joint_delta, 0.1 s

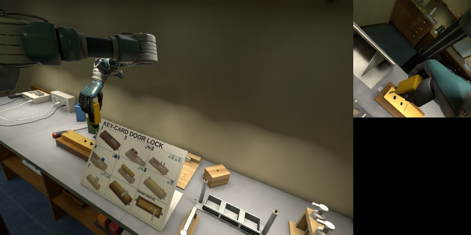R joints 91 32 -111 107 -61 88 60, 356 -77 279, -1 1 -100, -99 -15 0, 36, tips 15 18 124, 22 69 125, 5 70 126, -12 70 122, -28 65 109. Torso joints 902. Base. Camera -179 -702 637, 84 33 -42, 41 -91 11

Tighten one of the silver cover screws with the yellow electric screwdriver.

R483513518513492492527485t502534490i499481494m500489497r500495499l500500500 T504 B500500500
